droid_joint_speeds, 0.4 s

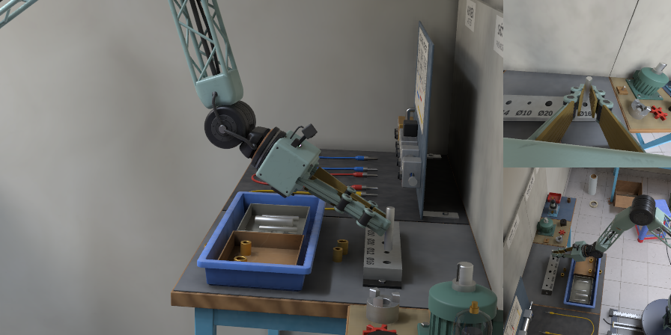R joints 8 51 111 0 -42 0, 1032 -146 112, 86 -12 -50, -14 -99 0, 15. Torso joints 162. Camera 974 -1686 609, -11 96 -25, 99 12 1

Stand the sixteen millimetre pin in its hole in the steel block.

[0.00, 0.04, -0.01, 0.00, -0.03, 0.00, 1.00, 0.000]
